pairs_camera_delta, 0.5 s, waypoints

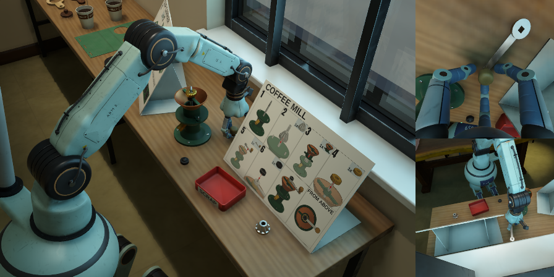R 88 -27 1459, 0 74 67, 39 62 -68, 38, tips 0 -27 146, 23 15 146, -23 13 146. Camera 988, -1 -74 -67

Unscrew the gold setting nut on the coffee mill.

position x=+0 y=-12 z=-11 rotation rx=-0.1 ry=-0.2 rz=+0.0 grip=+11 thumb thumb_x=+0 thumb_y=-6 thumb_z=+0 index index_x=+5 index_y=+2 index_z=+0 middle middle_x=-5 middle_y=+3 middle_z=+0
